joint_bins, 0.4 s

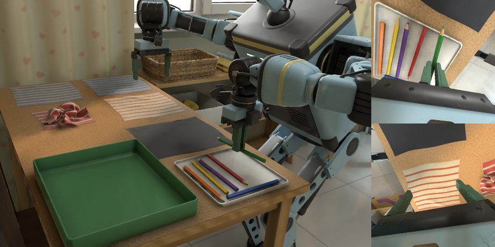R joints 139 59 -89 119 103 -97 -29, 450 -270 144, 1 0 -100, 100 0 1, 110. L joints 131 46 -94 128 93 -88 1, 412 175 58, 0 1 -100, -99 -17 0, 11. Torso joints 279. Base. Camera 1028 847 506, -50 -77 -40, -85 53 5

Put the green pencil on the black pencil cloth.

128 128 128 128 128 128 128 255 133 74 129 84 136 128 122 19 128 128 128 128
